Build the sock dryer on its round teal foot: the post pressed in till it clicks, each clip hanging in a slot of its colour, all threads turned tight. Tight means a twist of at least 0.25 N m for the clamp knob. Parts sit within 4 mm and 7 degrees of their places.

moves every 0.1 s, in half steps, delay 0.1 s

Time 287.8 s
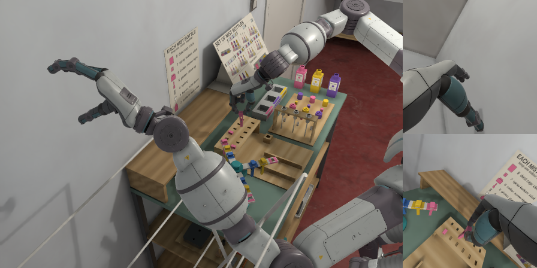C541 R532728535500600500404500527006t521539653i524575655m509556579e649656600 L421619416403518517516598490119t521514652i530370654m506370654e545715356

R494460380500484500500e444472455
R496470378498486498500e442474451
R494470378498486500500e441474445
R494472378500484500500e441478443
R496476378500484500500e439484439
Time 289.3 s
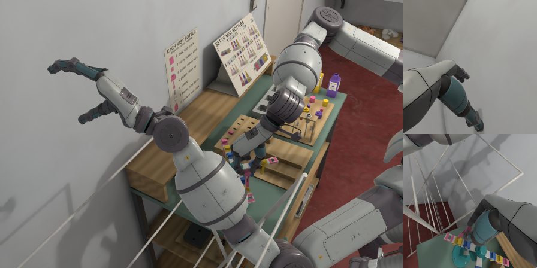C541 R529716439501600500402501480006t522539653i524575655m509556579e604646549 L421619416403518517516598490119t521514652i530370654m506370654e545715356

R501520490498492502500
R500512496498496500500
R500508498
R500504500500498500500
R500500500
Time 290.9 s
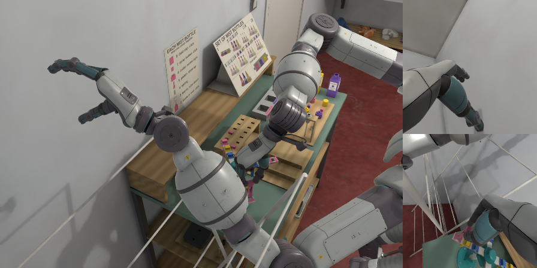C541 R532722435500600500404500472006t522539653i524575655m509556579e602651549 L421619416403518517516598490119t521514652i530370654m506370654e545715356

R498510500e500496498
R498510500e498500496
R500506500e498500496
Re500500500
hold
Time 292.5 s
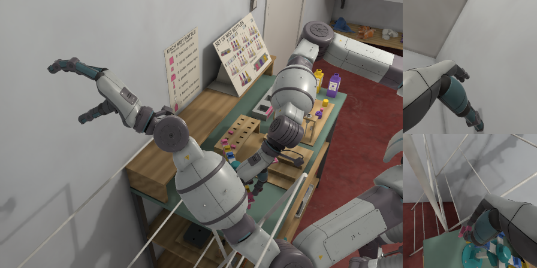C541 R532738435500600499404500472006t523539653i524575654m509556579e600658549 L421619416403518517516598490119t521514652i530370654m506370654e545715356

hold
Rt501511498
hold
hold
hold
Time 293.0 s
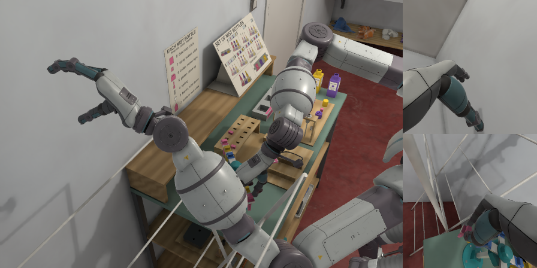C541 R532739435500600500404500472006t522539653i524575655m509556579e599659549 L421619416403518517516598490119t521514652i530370654m506370654e545715356

Rt501505499i501495499
Rt500499500i500499500
Ri500501500
Rt500499500
Ri500501500
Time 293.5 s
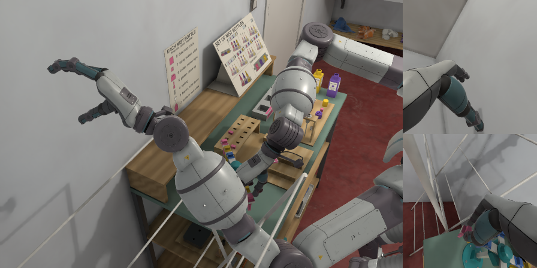C541 R532739435500600500404500472008t522537654i524576655m509556579e599659549 L421619416403518517516598490119t521514652i530370654m506370654e545715356

Rt500499500i500501500
Rt500497500i499503500
hold
Rm500500502
Ri500501500m500500505
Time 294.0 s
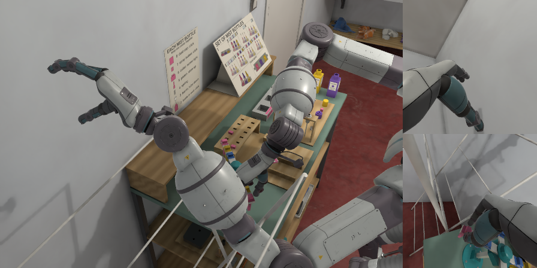C541 R532739435500600500404500472013t521535654i523579655m509556579e599659549 L421619416403518517516598490119t521514652i530370654m506370654e545715356

Rt500501500i500501500m500499505
Rm500499509
R500486500m500500506
R500464500m500502504
R499448524500510500500t500498500i500502500m500500503
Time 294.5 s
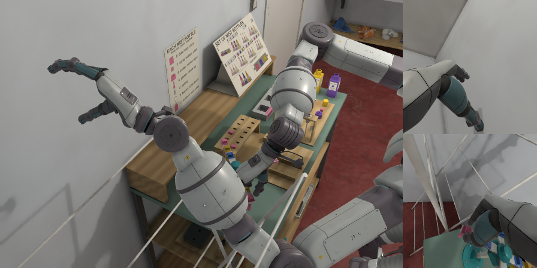C541 R532738435500600500404500472012t522535654i523581655m509554589e599659549 L421619416403518517516598490119t521514652i530370654m506370654e545715356

R499450564500526500500m500499504e528460531
R495460600500532500500e539466552
R494476616500528500500e545478562
R494492622500524500500e548492571
R494504622502520498500e549500569
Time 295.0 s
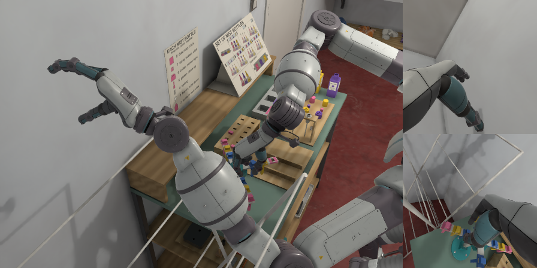C541 R531727453499600499400499491015t521533654i523583655m509554593e608651560 L421619416403518517516598490119t521514652i530370654m506370654e545715356

R494510620502518498500e551506569
R494512620500518500500e553508567
R494514620500516500500e553510563
R496518620502516500500e551512557
R496524620502516498500e551516555
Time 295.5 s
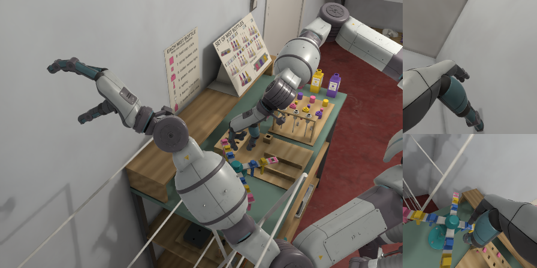C541 R529729486500600499400500508015t521533654i523583655m509554593e622653578 L421619416403517517516598490119t521514652i530370654m506370654e545715356

R494524620500516500500e551518551
R492528618500516500500e552518549
R494534616502518500500
R494534616502518500500
R496542614500518500500e542526536
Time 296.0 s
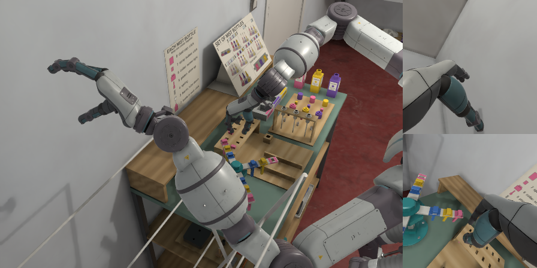C541 R528736519500600500403500524015t521533654i523583655m509554593e636658592 L421619416403518517516598490119t521514652i530370654m506370654e545715356

R494544612500518500500e537524530
R494550608502520500500e529528524
R497560592502522500500e519536519
R494556572502520500500e507532510
R498552548502518500500e502530506
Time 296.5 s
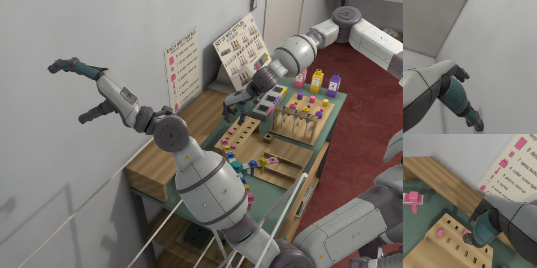C541 R527748546500600500408500539015t521533654i523583655m509554593e645666600 L421619416403518517516598490119t521514652i530370654m506370654e545715356

R497536528502514502500e496516500
R501530512502510500500e496512500
R500516504
R500508502500502500500
hold
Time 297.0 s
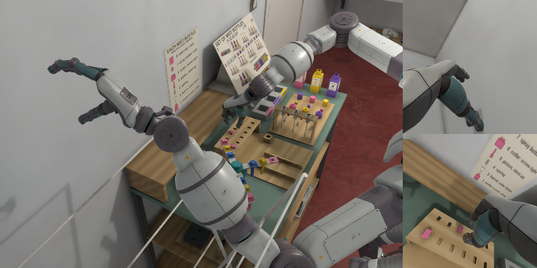C541 R526760556500600500414500551015t521533654i523583655m509554593e644672601 L421620416403518517516598490119t521514652i530370654m506370654e545715356

hold
hold
hold
hold
R491514488
R483528479
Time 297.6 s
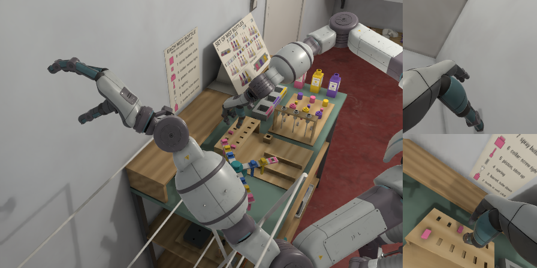C541 R526760556500600500414500551015t521533654i523583655m509554593e644672601 L421619416403518517516598490119t521514652i530370654m506370654e545715356

R485534483
R492530492
R498522500
R502514502
R502506500
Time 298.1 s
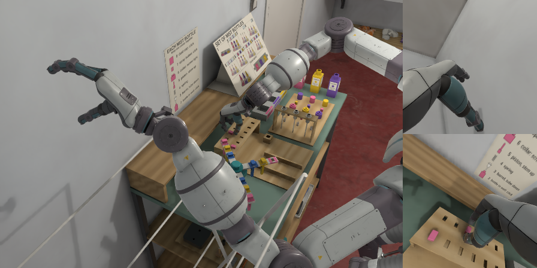C541 R523767553500600500414500551015t521533654i523583655m509554593e640677599 L421620416403518517516598490119t521514652i530370654m506370654e545715356

Re498494498
hold
Rt500505500i500496500
Rt500507500i500494500
Ri500497500
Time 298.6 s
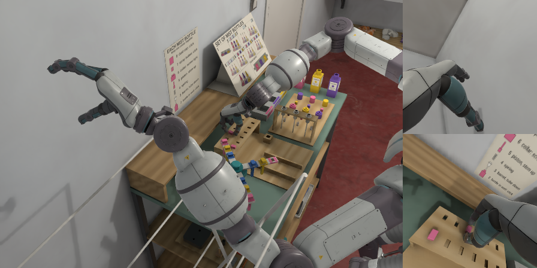C541 R523768553500600500414500551015t521533654i523583655m509554593e640676598 L421619416403518517516598490119t521514652i530370654m506370654e545715356

Rt500506499i500500499
Rt500502499i501495499
Rt500505498i501491498m500500498
Rt501506498i502490498m500499496
Ri501491498
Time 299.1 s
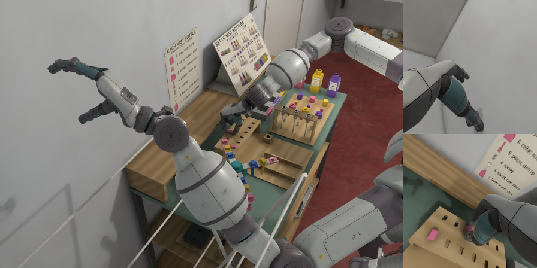C541 R524768553500600500414500551007t521540653i523580655m509554593e640676598 L421619416403518517516598490119t521514652i530370654m506370654e545715356

Ri501494499m500500496
Rt501507499i501493499m500500496
Rt501508498i501493498m500500496
R500488500t501510498i501491498m500500496
R500466500
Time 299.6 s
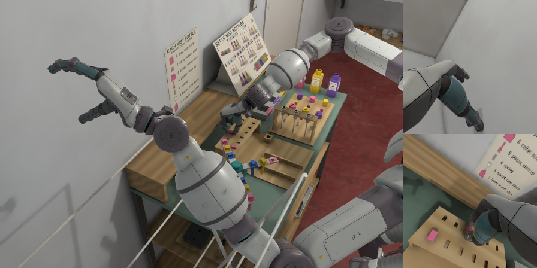C541 R524768553500600500414500551005t521540653i524577655m509554586e640676598 L421619416403518517516598490119t521514652i530370654m506370654e545715356

R498440500t501511497i501490497m500500496
R500422500e510456501
R500424500e508456498
R500444500m500501498e506468498
R505464488500508500500e496478494
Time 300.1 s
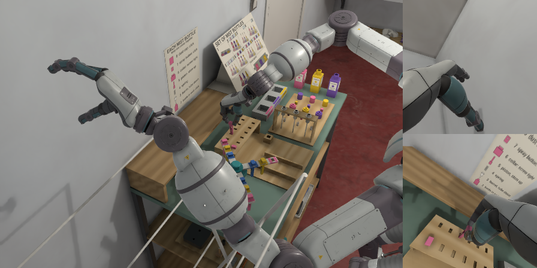C541 R523752553500600500414500551004t521540653i524577655m509554581e642668599 L421619416403518517516598490119t521514652i530370654m506370654e545715356

R514470471500522500500e483480485
R527462443500530498500e473472479
R538454418502530498500e466464468
R547452402502528498500e458460460
R551454398502526498500e458460458
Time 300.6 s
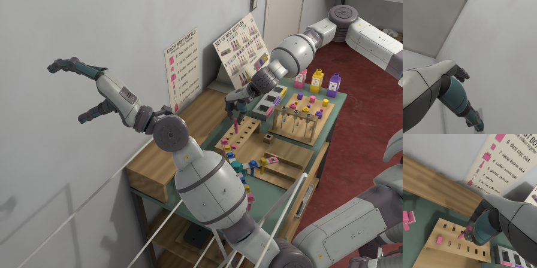C541 R529742542500600500425500567005t521540653i524577655m509555579e638661595 L421619416403518517516598490119t521514652i530370654m506370654e545715356

R549454396500524500500e456462454
R549458396500522498500e453462448
R549456396500522498500e451464443
R549458396502524498500e447466437
R549460396500524498500e448456425
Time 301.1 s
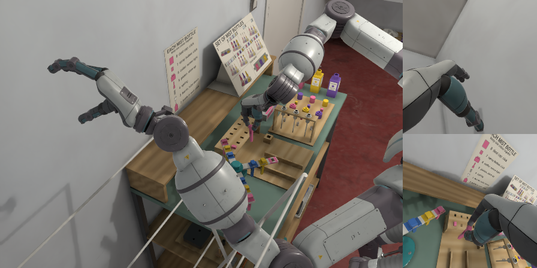C541 R543730514499600500442500581005t521540653i524577655m509555579e627651583 L421619416403518517516598490119t521514652i530370654m506370654e545715356

R549462396500526498500e454432414
R545468406500526496500e458438414
R538474422500524496500e464456422
R527484443500522498500e475462437
R518494465500520498500e487460447
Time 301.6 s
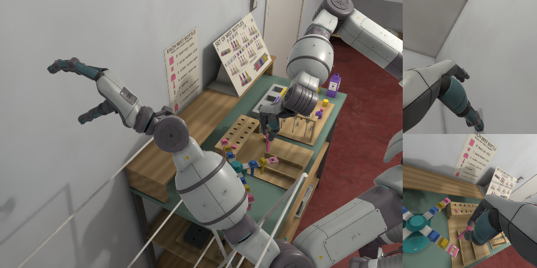C541 R554721491500600500460500592005t521540653i524577655m509555579e616637562 L421619416403518517516598490119t521514652i530370654m506370654e545715356

R509498480500514498500e492474464
R505500490500510498500e495490484
hold
R500500500
hold
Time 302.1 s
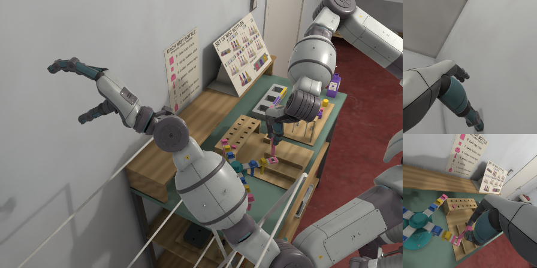C541 R558720484500600500474500596005t521540653i524577655m509555579e614632554 L421619416403518517516598490119t521514652i530370654m506370654e545715356

Rt502511497m500501499
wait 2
R498502498
R498504494
R498506492
R500506492
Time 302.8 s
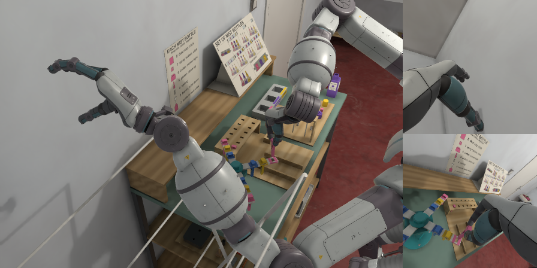C541 R558720483501600500474500596005t521540653i524577655m509556578e613632554 L421619416403518517516598490119t521514652i530370654m506370654e545715356

R500508492
R500508494
R500508498
R500510502
R500510504
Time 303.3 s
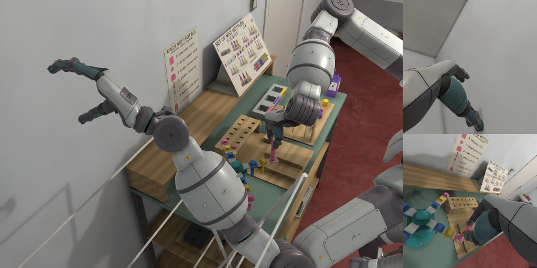C541 R558722482501600500474500596005t521540653i524577655m509556578e612633552 L421619416403518517516598490119t521514652i530370654m506370654e545715356

R500508502
R500506500
hold
hold
hold
R502520498
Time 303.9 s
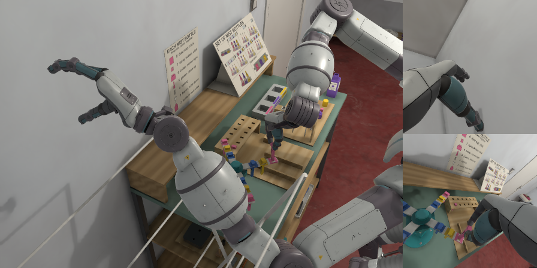C541 R557724482501600500474500596005t521540653i524577655m509556578e611634552 L421619416403518517516598490119t521514652i530370654m506370654e545715356

R502542496
R502554494
R502552494500500502500
R502544496e486520491
R502532496e490512493
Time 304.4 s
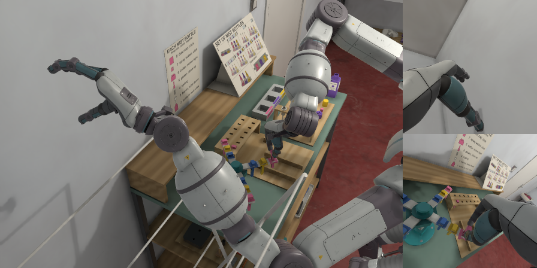C541 R558734481500600500474500596005t521540653i524577655m509556578e608640551 L421619416403518517516598490119t521514652i530370654m506370654e545715356

R502518498e494508496
R500512498
R500506500t503512497i501491498
hold
hold
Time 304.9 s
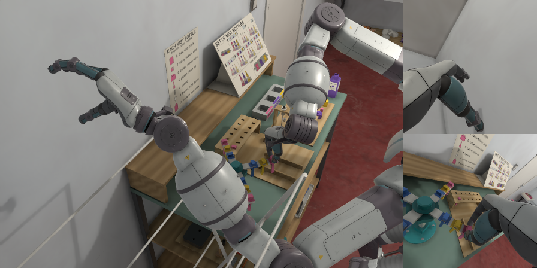C541 R558740480500600500474500596005t521541653i523577655m509556578e606642550 L421619416403518517516598490119t521514652i530370654m506370654e545715356

hold
Rt501508498i501492498
Rt500503499i500497499
Rt500499500i500501500
hold
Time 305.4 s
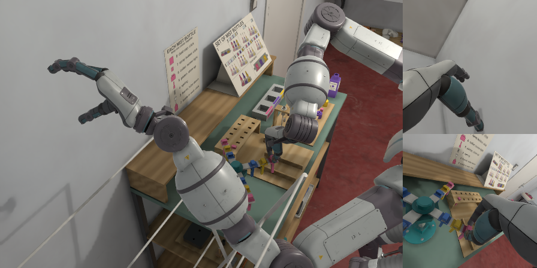C541 R558739480500600500474500596006t522541653i523578655m509556578e606642550 L421619416403518517516598490119t521514652i530370654m506370654e545715356

Rt500499500i500501500
hold
Rt500497500i499503500
Rt500496500i499504500
Ri500502500m500500502
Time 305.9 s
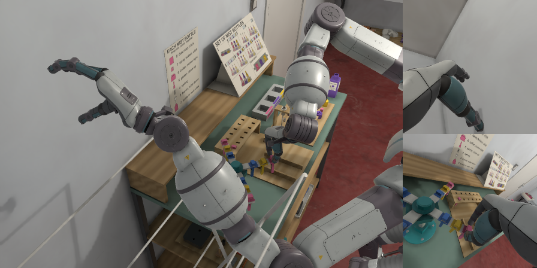C541 R558739480500600500474500596009t521539653i523581655m509556578e606642550 L421619416403518517516598490119t521514652i530370654m506370654e545715356

Rm500499506
R500496500t500499500m500498509
R500476500t500499500m499499509
R496456506500496498500t500498500i500499499m499500506
R474462539506476494500i500500499e527474525
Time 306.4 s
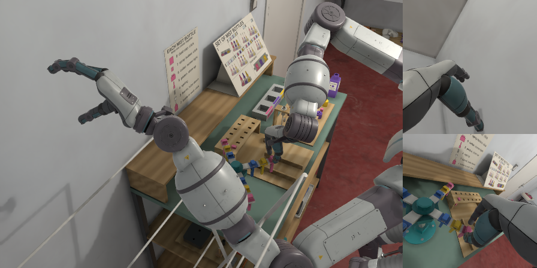C541 R558739480500600500474500596013t521535653i523583655m509554586e607641551 L421619416403518517516598490119t521514652i530370654m506370654e545715356

R450484574510454491500m500500503e538482548
R437510595510452491500e537500558
R435532601508462492500m500500502e531516558
R433546601506468494500e525526553
R435550597506468494500e523530551
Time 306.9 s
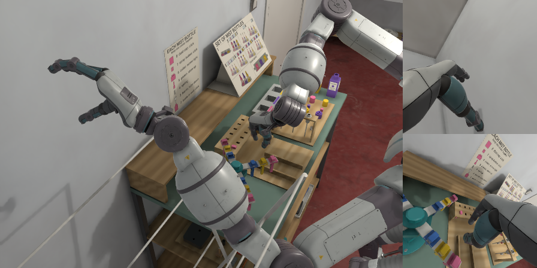C541 R546735499506599509444496583014t521534653i523583655m508554592e615639562 L421619416403518517516598490119t521514652i530370654m506370654e545715356

R439556593506468492500e520532545
R443564587504468492500e514538539
R450564576504470494500
R461558560504472494500
R474550537504476494500
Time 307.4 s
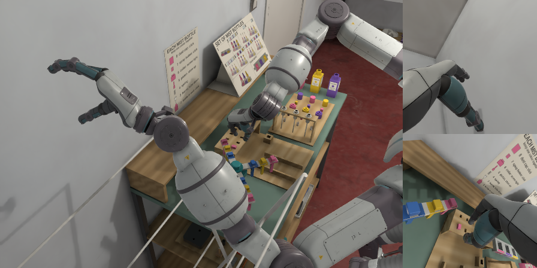C541 R530750523511598516423498564014t521534653i523583655m508554593e619648573 L421619416403518517516598490119t521514652i530370654m506370654e545715356

R485536521502482496500
R493524510502488498500e500510504
R498514504502492500500e500500500
R500508500500496500500
hold
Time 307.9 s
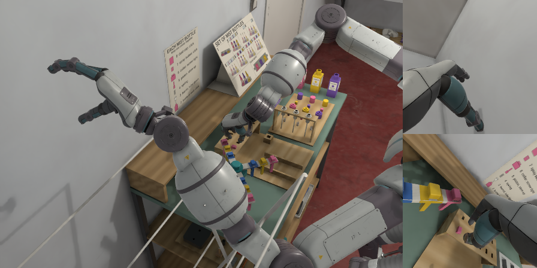C541 R526759529512597521414500551014t521534653i523583655m508554593e619653575 L421619416403518517516598490119t521514652i530370654m506370654e545715356

hold
hold
hold
R494516492
R491532486
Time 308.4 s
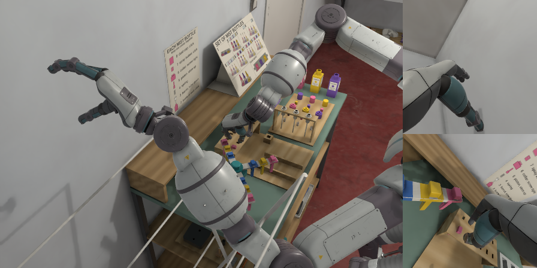C541 R526759529512597521414500551014t521534653i523583655m508554593e619653575 L421619416403518517516598490119t521514652i530370654m506370654e545715356

R493538488e486540499
R496530496e495548514
R502522500e499542512
R500510502e500520506
Re500502500
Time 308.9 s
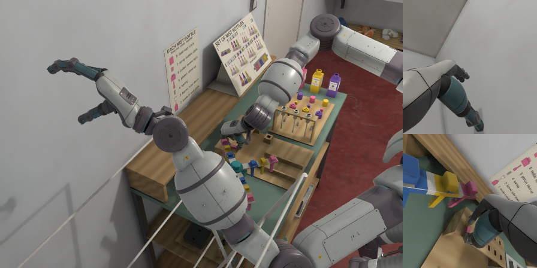C541 R525767527512597521414500551014t521534653i523583655m508554593e616663576 L421619416403518517516598490119t521514652i530370654m506370654e545715356

R502506498
Rt500502500
Rt500505500i500496500
hold
Rt500504500
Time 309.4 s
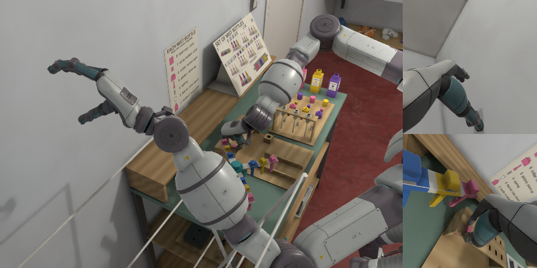C541 R525768527512597521414500551012t521536653i523583655m508554593e616663576 L421619416403518517516598490119t521514652i530370654m506370654e545715356

Rt500504500i500496500
Rt500504500i500496500
R500500500t500499500i501496500
Rt500502499i500498499
Rt501506498i501495498m500500498
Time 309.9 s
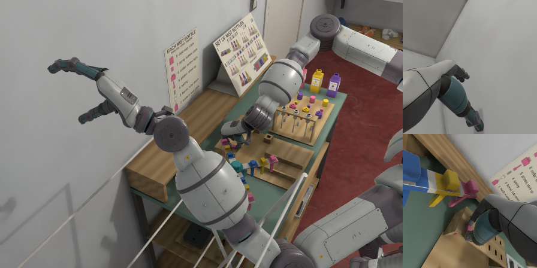C541 R525767527512597521414500551007t521539653i523578655m508554593e616663576 L421619416403518517516598490119t521514652i530370654m506370654e545715356

Rt501511497i501492497m500499496
Ri501491498
Rm500500496
Rt501506499i501494499m500500496
Rt500503499i500497499m500500496
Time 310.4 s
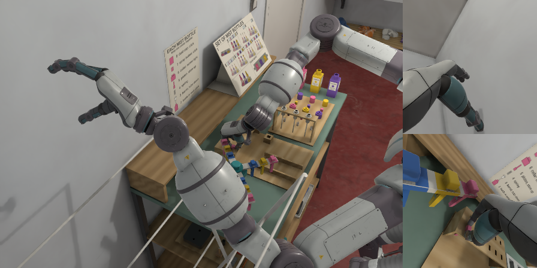C541 R525768527512597521414500551004t521541653i523577655m508554588e616663576 L421619416403518517516598490119t521514652i530370654m506370654e545715356

Rm500500496
hold
Rt501504499m500501498
hold
hold
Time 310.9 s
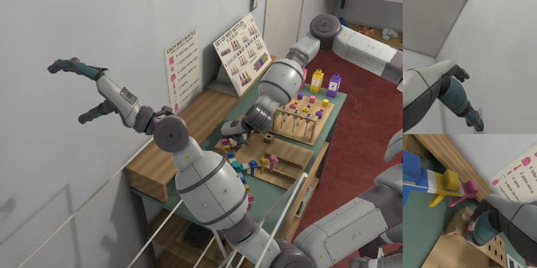C541 R525768527512597521414500551006t521540653i523578654m509554583e616663576 L421619416403518517516598490119t521514652i530370654m506370654e545715356

hold
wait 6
R500474500
R500448500
R500426500t500505499e516456503
R502416500t500504499e518448501
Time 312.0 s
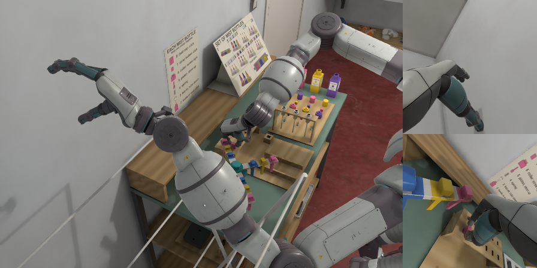C541 R525764527512597521414500551006t522540653i523578654m509555582e618661577 L421619416403518517516598490119t521514652i530370654m506370654e545715356

R500404498t500505499e520444499
R498398496500494498500t501504499e526444503
R491388484500462498500t501505499i501495499e541444516
R486386467500430500500t501504499i501496499e553454529
R480396451498424500500e541468522
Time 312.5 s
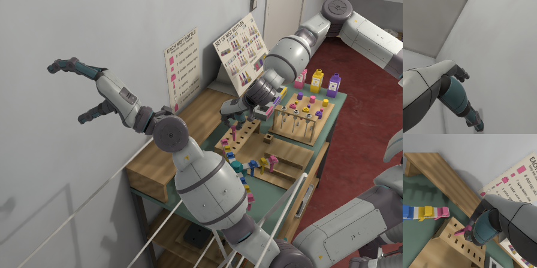C541 R524736526510597522408500540005t522541653i523578654m509555582e625646578 L421619416403518517516598490119t521514652i530370654m506370654e545715356

R471404440498428500500t500505499i500495499m500500499e524476509
R462426426498432500500t500506499i500494499m500501498e500492496
R454442418498432500500t501508498i501493498m500501498e483506487
R451460409498432500500t501509498i501492498m500501498e467522480
R449474405498432500500t501510497i501491497e455534474
